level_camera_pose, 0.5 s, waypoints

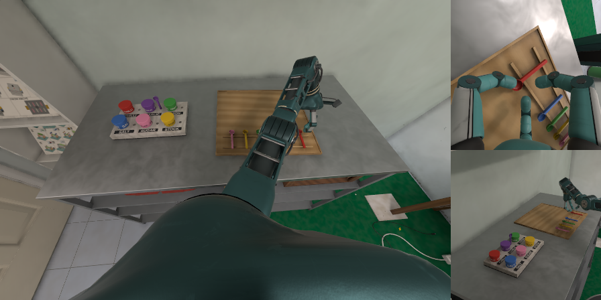R 328 494 419, 0 88 -48, -86 -24 -45, 36, tips 0 -26 136, 22 13 136, -23 13 136. Base. Camera 540, 0 84 54, 100 0 0
R582624355500588452414476455036t500500500i500500500m500500500 B500500500

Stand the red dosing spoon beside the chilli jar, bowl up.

R582630354500588452414476455024t500508500i493496500m507496500
